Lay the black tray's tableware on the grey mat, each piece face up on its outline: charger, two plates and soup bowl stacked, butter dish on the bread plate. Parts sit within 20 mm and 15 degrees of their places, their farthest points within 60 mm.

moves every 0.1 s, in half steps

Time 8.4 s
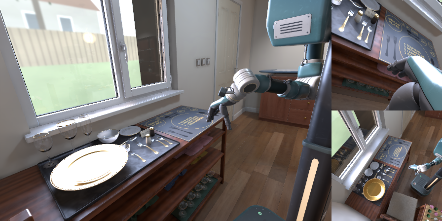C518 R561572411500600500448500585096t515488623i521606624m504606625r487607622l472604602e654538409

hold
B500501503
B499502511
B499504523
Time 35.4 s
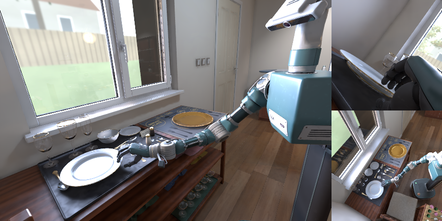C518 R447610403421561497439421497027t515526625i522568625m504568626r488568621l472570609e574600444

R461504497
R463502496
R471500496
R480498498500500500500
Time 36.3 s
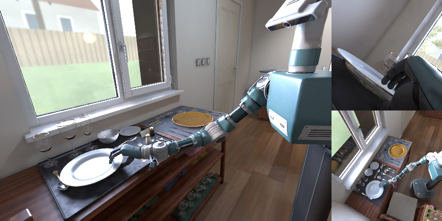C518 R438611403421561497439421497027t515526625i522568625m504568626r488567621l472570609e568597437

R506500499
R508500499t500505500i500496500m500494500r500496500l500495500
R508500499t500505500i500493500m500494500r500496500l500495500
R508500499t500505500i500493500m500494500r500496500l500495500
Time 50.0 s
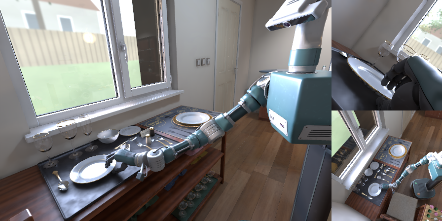C518 R435613397427566517435425514022t516529624i521566625m504565625r487566621l472568609e559589426

R479500502e474470491
R487498501e483480493
Rt499499500
R499498502
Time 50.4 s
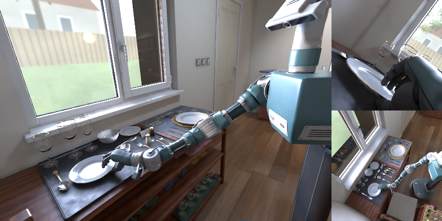C518 R431613397427567516435425514022t515528624i521566625m504565625r487566621l472568609e555585425

hold
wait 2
R504500498t499499500i500497500m500497500r500498501l500497500
R504502498t500499500i500495500m500495500r500496501l500495500e494494501
R506504499i500495500m500495500r500496500l500495500e495492504
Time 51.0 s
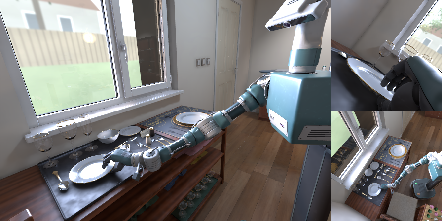C518 R431613397427567516435425514018t515529624i521562625m504562625r487563622l472564609e555585426

R508504499i500495500m500495500r500494500l500494500e494494505
R510506497i500495500m500495500r500494500l500494500e497498505
R508506496i500495500m500495500r500495500l500494500e496496502
R507506497i500494500m500495500r500494500l501494500e496494502
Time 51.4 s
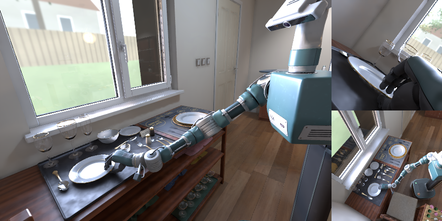C518 R433614397427566516435425514009t515533623i521556626m504556625r487557622l472557609e555584427

R506506499500502500500i500494500m500495500r500494500l501495500e496494502
Rt500496502m500497500r500495500
Rt500504500i499495498m500498499r500495499l500496500
R503502500500500500500t501516495i499490495m500496497r501496498
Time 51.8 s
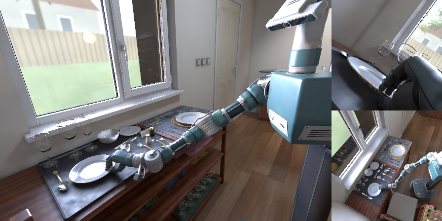C518 R433614397427566517435425514004t516534623i521553626m504553625r487553622l472552610e554583428

R503498500500500503500t503527488i499484491m500493495r501494497l500498500
R501484498501500506500t503527487i499483491m500492495r501494497
R500466497503500512500t503529487i497483492m501491496r501495498l500499500
R497446498505500521500t503529486l500498500
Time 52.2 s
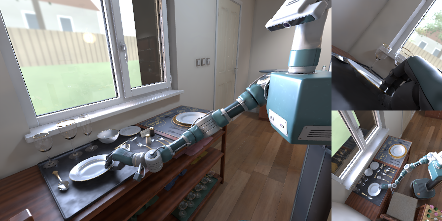C518 R432610397423561518440421513000t515538622i520552625m504551624r488551621l472551610e554583429

R497440500509500526500i498482492
R497440500513500529500t504528487i499480491m500491497
R497444498517498534500
R497446498519498536500
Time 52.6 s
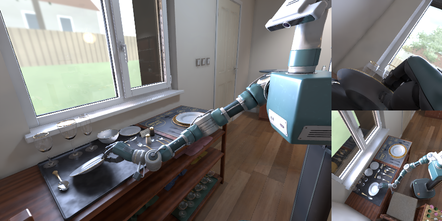C518 R431598398412542522458409505000t516540622i521553626m503550625r488551621l472549610e553582429

R498444496519496536500t503525488i497478489m501491495r500495498
R502442497519496536500
R507438497520496534500
R515442496520496531500
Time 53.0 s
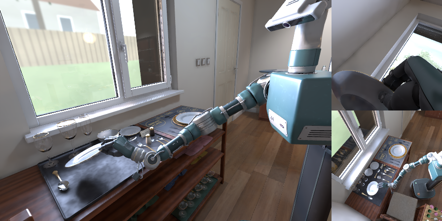C518 R431586397405518524479403491000t517540622i522553626m503550625r487551622l472549609e551579428

R517444497517496527500
R515454496514496522500
R510468497510498514500
R507484497506500509500
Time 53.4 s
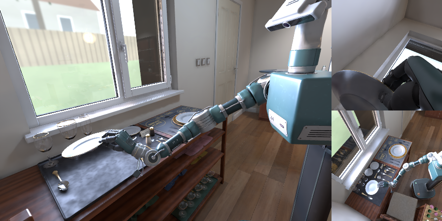C518 R433578397403504523492402483000t517540622i522553626m503550625r487551622l472549609e551577431

R504492498502500504500
hold
R503496500500500503500
R503498500t501525488i497477489r502494497
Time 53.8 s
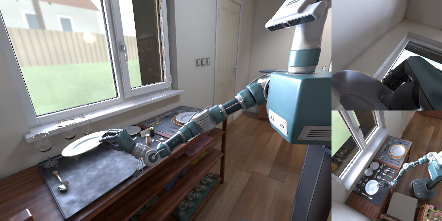C518 R433577397403503523493402482000t517540622i522553626m503550625r487551622l472549609e550577431

hold
hold
hold
R513494509r500496498
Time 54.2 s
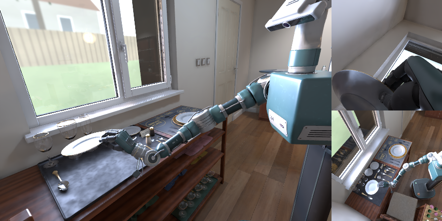C518 R433577397403503523493402482000t516539622i520553626m504550625r488550622l472549609e550577431

R525490520500502503500e508500537
R543484540500504503500
R559482555500506503500
R575484571500508503500
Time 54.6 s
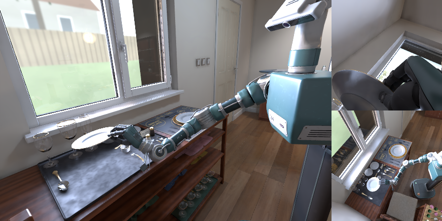C518 R442575406403503526493402482000t516539622i520553626m504550625r487550622l472549609e554578444

R585488578500510503500
R587492582502510501500
R587496582502510501500e562504589
R587502582500510503500e564500583
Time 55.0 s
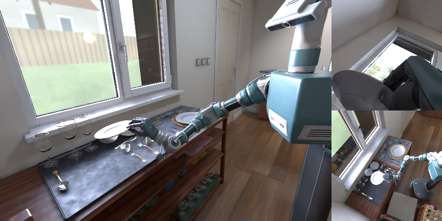C518 R459574423405503532491402483000t516539622i520553626m504550625r487550622l472549609e567581464

R587504582500510503500e567498575
R587506582500510503500e572498571
R587506582500510503500e573492567
R587506582500510503500e575486563
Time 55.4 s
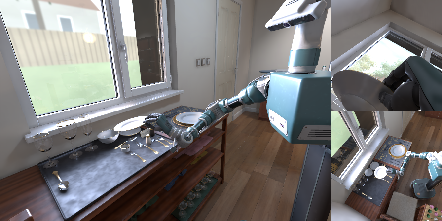C518 R477576439408503538490402484000t516539622i520553626m503550625r487550622l472549609e581580479

R586506583500510503500t501525489i498476488m501491494r501495498e576482559
R586504583502510504500e578478556
R586506583503510502500e578472553
R586504583502512501500e577466547
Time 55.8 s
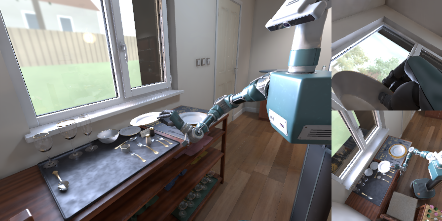C518 R494577457410503544489402484000t516538623i522552626m502549625r487550622l472549609e597575491

R586506583500512503500e577462543
R587506582500510503500e576460537
R587506582500510503500e576456535
R587506582500510503500t501526488i497478489m503490494e571450531
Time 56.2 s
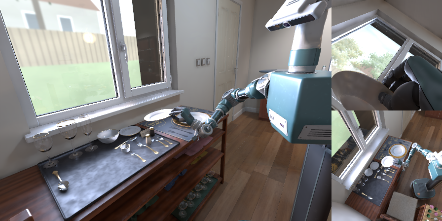C518 R511578474414503550488402485000t516538623i522552626m502549625r487550622l472549609e612567499

R586506583500510503500
R586506583502510501500
R586504583502510501500
R587504582502512501500
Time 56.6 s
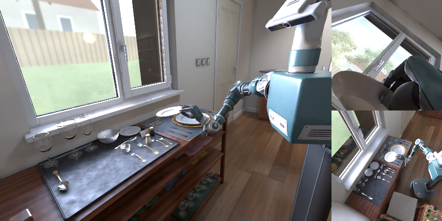C518 R528580491417503556487402486000t516538623i521552626m502549625r487550622l472549609e626555504

R585506580500512503500
R585506580500510503500
R586506583503510502500
R586504583503510502500
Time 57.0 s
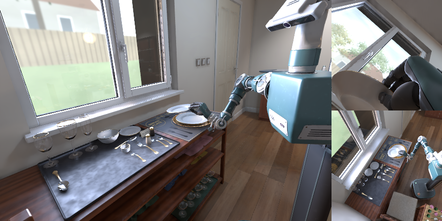C518 R546581508421502561487402486000t516538623i521552626m502549625r487550622l472549609e635544505

R584506582502512501500
R583508579500512500500
R577512575500510500500
R563520560499508502500t500526488i497477488
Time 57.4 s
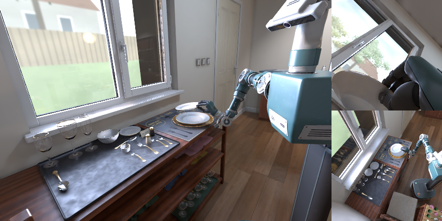C518 R561584524425503566485402488000t516538623i521552626m502549625r487550622l472549609e639536505

R545532544496508499500
R524546525491506499500
R509556511486504495500
R502558501480504493500
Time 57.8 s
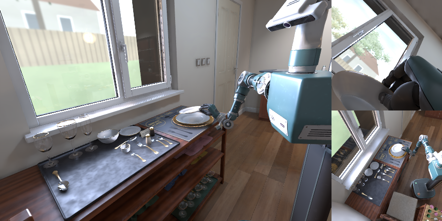C518 R566594529427510568483402496000t516538623i522551626m502549625r487550622l472549609e638539505

R501554498475504490500
R501546498470504486500
R501536498467504481500m503489493
R500524500466504478500
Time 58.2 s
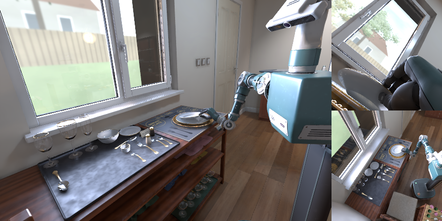C518 R566604529431532565472406517000t516538623i522551625m504549624r487549622l472549609e638539505

R500516500469502475500m502490494
R499510502470502473500m500493496
R497506500469502471500t500528487m499496498r500497499
R496506502469502471500t500529486i497480489m498498499
